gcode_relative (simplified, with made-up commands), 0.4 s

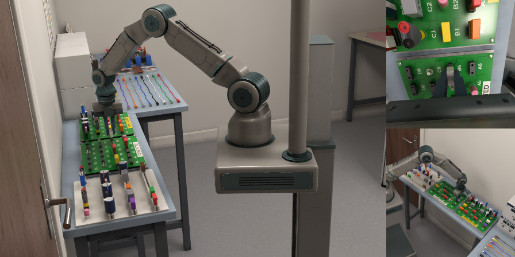R 597 -238 59, 0 0 -100, -95 -31 0, 12. Base. Camera 104 1454 725, 9 -93 -36, -100 -7 -6

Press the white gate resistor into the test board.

G91 G1 X0.0 Y0.3 Z-14.3 A0.0 B0.0 C0.0 S0.0
